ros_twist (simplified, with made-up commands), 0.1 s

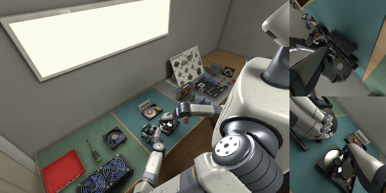R 402 -115 11, -7 5 -100, 99 9 -6, 27, tips 16 18 106, 16 75 108, 6 44 74, -10 41 64, -22 40 58. L 482 7 52, 95 -18 -25, 25 93 29, 48, tips 15 -3 124, 15 -90 125, 6 -43 68, -10 -40 60, -21 -39 55. Base. Camera 161 446 837, 45 -60 -66, -82 -57 -4

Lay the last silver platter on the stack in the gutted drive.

right_twist: {linear: {x: 0.000, y: 0.001, z: 0.030}, angular: {x: 0.00, y: 0.00, z: 0.00}}
right_gripper: {position: 0.027}
right_thumb: {thumb_x: 0.000, thumb_y: 0.000, thumb_z: 0.000}
right_index: {index_x: 0.000, index_y: 0.000, index_z: 0.000}
right_middle: {middle_x: 0.000, middle_y: 0.000, middle_z: 0.000}
right_ring: {ring_x: 0.000, ring_y: 0.000, ring_z: 0.016}
right_little: {little_x: 0.009, little_y: -0.007, little_z: 0.015}
left_twist: {linear: {x: 0.000, y: 0.000, z: 0.000}, angular: {x: 0.00, y: 0.00, z: 0.00}}
left_gripper: {position: 0.034}
left_thumb: {thumb_x: 0.000, thumb_y: 0.000, thumb_z: 0.000}
left_index: {index_x: 0.000, index_y: 0.000, index_z: 0.000}
left_middle: {middle_x: 0.000, middle_y: 0.000, middle_z: -0.018}
left_ring: {ring_x: 0.001, ring_y: -0.009, ring_z: -0.016}
left_little: {little_x: -0.004, little_y: -0.011, little_z: -0.011}
cmd_vel: {linear: {x: 0.000, y: 0.000}, angular: {z: 0.00}}
